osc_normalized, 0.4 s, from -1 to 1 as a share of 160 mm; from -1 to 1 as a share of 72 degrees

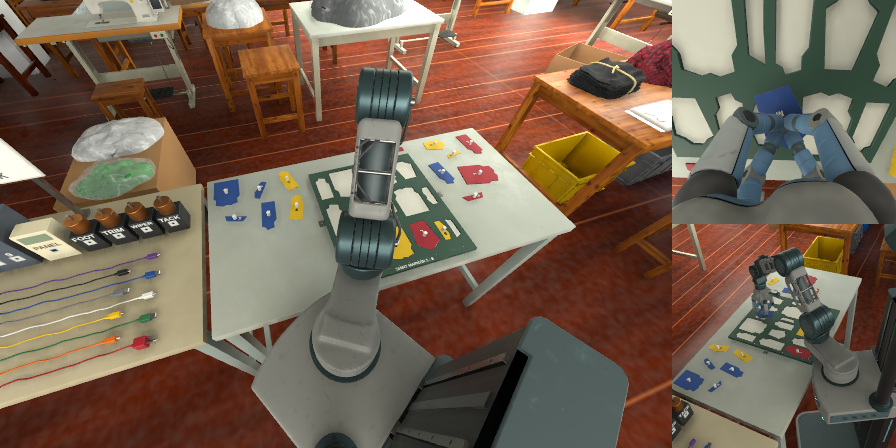R 371 -494 70, 0 0 -100, 96 29 0, 5, tips 0 -13 156, 12 0 157, 0 12 157, -12 0 157. Base. Head -48 54. Camera -11 109 722, 39 -44 -81, -74 -67 0

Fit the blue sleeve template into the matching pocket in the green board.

[-0.222, -0.602, 0.000, 0.000, 0.003, -0.168, 1.00, 0.000, -0.009, 0.003, 0.000, 0.000, 0.000, 0.000, 0.000, 0.000, 0.000, 0.000, 0.000, 0.000, 0.000, 0.000, 0.000, 0.000]
